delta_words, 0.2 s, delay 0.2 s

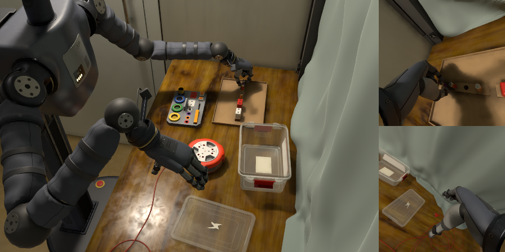R -52 740 561, 0 100 0, 98 0 -19, 96, tips 15 -12 123, 21 106 124, 4 106 125, -13 107 122, -28 104 102. L 202 1091 1326, 6 100 2, -93 6 -35, 11, tips 15 -28 125, 15 -65 125, 7 -43 74, -10 -40 66, -21 -39 60. Base. Camera 1123, -3 72 70, 100 4 0

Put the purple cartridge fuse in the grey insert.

R right 0 L up 1 close 10t500493500i500505500m500500500r500500500l500501500 B500500500
